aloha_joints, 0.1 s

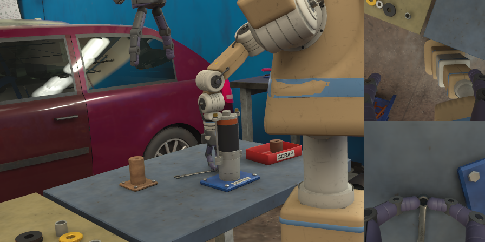R joints 84 29 -125 80 -51 -1 10, 407 -297 2, 1 -1 -100, -69 72 -1, 9, tips 0 -15 130, 0 12 131. L joints 158 29 -122 116 -71 54 -101, 301 240 426, 0 0 -100, 0 -100 0, 126, tips 0 75 146, 0 -74 147. Torso joints 566. Base. Camera -159 1047 470, 44 -88 -19, -90 -43 -7
[2.760, 0.504, -2.130, 2.023, -1.236, 0.934, -1.759, 1.00, 0.000, 0.075, 0.146, 0.000, -0.074, 0.147, 1.466, 0.504, -2.186, 1.399, -0.895, -0.010, 0.168, 0.08, 0.000, -0.015, 0.130, 0.000, 0.012, 0.131, 0.566, 0.000, 0.000, 0.000]

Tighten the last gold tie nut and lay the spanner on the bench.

[2.760, 0.503, -2.131, 2.022, -1.236, 0.934, -1.759, 1.00, 0.000, 0.075, 0.146, 0.000, -0.074, 0.147, 1.466, 0.503, -2.186, 1.398, -0.896, -0.009, 0.168, 0.00, 0.000, -0.016, 0.130, 0.000, 0.011, 0.131, 0.566, 0.000, 0.000, 0.000]
